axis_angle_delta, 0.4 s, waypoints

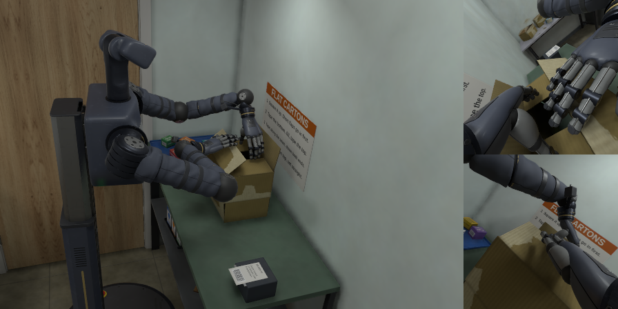R 444 190 229, 50 27 -82, 72 40 57, 29, tips 55 104 74, 26 142 98, 5 153 102, -17 145 98, -40 122 86. L 562 185 254, 0 0 -100, -13 99 0, 96, tips 15 19 120, 21 -112 121, 4 -112 122, -12 -113 118, -28 -110 98. Base. Camera 71 -1348 1153, 23 83 -50, 97 -22 8

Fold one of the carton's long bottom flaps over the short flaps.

right position: -0.2 0.0 -0.5; rotation: -0.17 0.99 0.00 1.5; gripper: 2.8; index: 0.0 0.0 0.0; middle: 0.0 0.0 0.0; ring: 0.0 0.1 -0.1; little: 0.1 0.0 0.0
left position: -0.1 0.0 0.2; thumb: 0.0 -0.1 0.0; index: 0.0 0.0 0.0; middle: 0.0 0.0 0.0; ring: 0.0 0.1 0.0; little: 0.0 0.0 0.0
